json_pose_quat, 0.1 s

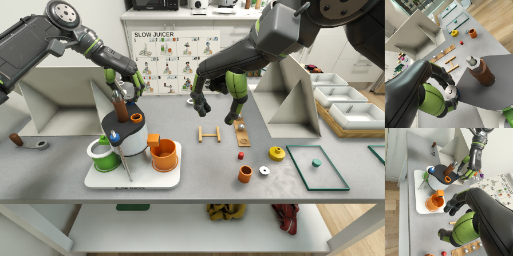R 386 -45 1129, 0 0 -100, 58 82 0, 35, tips 15 22 125, 24 72 126, 7 72 125, -10 40 66, -22 39 60. L 582 185 1041, 1 -1 -100, -8 100 -1, 22, tips 14 -28 124, 24 -66 126, 6 -65 125, -10 -42 58, -21 -41 52. Base. Head 0 41. Camera 109 0 1337, 75 0 -66, 0 -100 0
{"right": {"position": [0.386, -0.045, 1.129], "rotation": [0.002, 0.302, 0.953, 0.000], "gripper": 0.035, "thumb": [0.015, 0.022, 0.125], "index": [0.024, 0.072, 0.126], "middle": [0.007, 0.072, 0.125], "ring": [-0.010, 0.040, 0.066], "little": [-0.022, 0.039, 0.060]}, "left": {"position": [0.582, 0.185, 1.041], "rotation": [0.003, -0.041, 0.999, -0.006], "gripper": 0.022, "thumb": [0.014, -0.028, 0.124], "index": [0.024, -0.066, 0.126], "middle": [0.006, -0.065, 0.125], "ring": [-0.010, -0.042, 0.058], "little": [-0.021, -0.041, 0.052]}, "base": [0.000, 0.000, 0.000], "head": [0.000, 0.722]}

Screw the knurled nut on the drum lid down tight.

{"right": {"middle": [0.007, 0.071, 0.125], "ring": [-0.010, 0.041, 0.066], "little": [-0.021, 0.040, 0.059]}, "left": {"position": [0.580, 0.186, 1.041], "rotation": [0.000, -0.050, 0.999, -0.001], "gripper": 0.021, "thumb": [0.015, -0.028, 0.124]}, "head": [-0.002, 0.723]}
